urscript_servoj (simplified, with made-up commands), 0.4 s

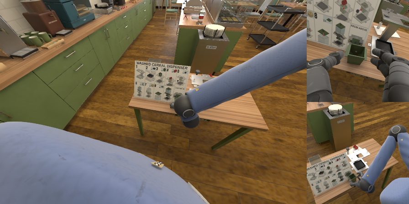R joints 106 -4 -124 135 -78 -64 -71, 589 144 122, 73 38 -57, 55 -82 15, 79, tips 0 -52 177, 15 50 178, -15 50 178. Torso joints 636. Base. Camera 117 43 685, 50 37 -78, 59 -81 0
servoj([1.8512, -0.0708, -2.1710, 2.3619, -1.3614, -1.1253, -1.2368])
rq_move(122)
set_thumb([0.000, -0.052, 0.177])
set_index([0.015, 0.050, 0.178])
set_middle([-0.015, 0.050, 0.178])
set_torso([0.636])
set_base([0.000, 0.000, 0.0000])

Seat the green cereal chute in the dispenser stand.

servoj([1.8513, -0.0547, -2.1817, 2.3376, -1.2730, -1.1292, -1.3323])
set_middle([-0.015, 0.051, 0.178])
set_base([0.000, 0.000, -0.0003])
